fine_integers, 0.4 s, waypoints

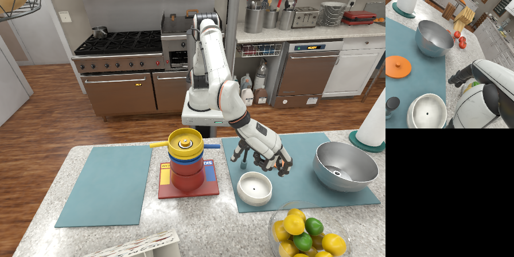R 652 230 1086, 1 -1 -100, 25 97 0, 136, tips 21 -15 176, 34 143 179, 9 147 178, -14 57 94, -30 56 85. Base. Camera 1152 64 1653, -76 -9 -64, -9 100 -3
65216,22984,108581,4007,31002,-97,13630,2129,-1459,17552,3370,14330,17874,894,14749,17837,-1371,5689,9374,-3000,5564,8453,0,0,0

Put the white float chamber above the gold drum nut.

65395,24240,100172,4139,31106,177,13630,2092,-1485,17618,3410,14752,17723,891,14765,17837,-1364,5683,9344,-2962,5564,8452,0,0,-1
